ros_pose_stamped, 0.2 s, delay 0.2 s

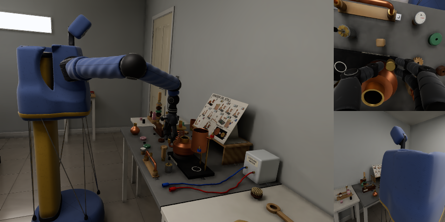R 666 -458 139, 0 1 -100, -11 99 1, 27, tips 0 -26 175, 15 24 177, -15 24 177. Base. Camera 150 -1737 656, 34 91 -23, 94 -33 7
pose: {position: {x: 0.6662, y: -0.4582, z: 0.1389}, orientation: {x: -0.053, y: 0.999, z: 0.006, w: 0.000}}
gripper: {position: 0.0273}
thumb: {thumb_x: 0.0000, thumb_y: -0.0255, thumb_z: 0.1752}
index: {index_x: 0.0152, index_y: 0.0244, index_z: 0.1773}
middle: {middle_x: -0.0152, middle_y: 0.0242, middle_z: 0.1772}
base: {forward: 0.0000, left: 0.0000, turn_left: 0.000}

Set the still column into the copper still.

pose: {position: {x: 0.6663, y: -0.4582, z: 0.1560}, orientation: {x: -0.053, y: 0.999, z: 0.005, w: 0.000}}
gripper: {position: 0.0333}
thumb: {thumb_x: 0.0000, thumb_y: -0.0285, thumb_z: 0.1762}
index: {index_x: 0.0152, index_y: 0.0268, index_z: 0.1774}
middle: {middle_x: -0.0152, middle_y: 0.0268, middle_z: 0.1772}
base: {forward: 0.0000, left: -0.0001, turn_left: 0.000}
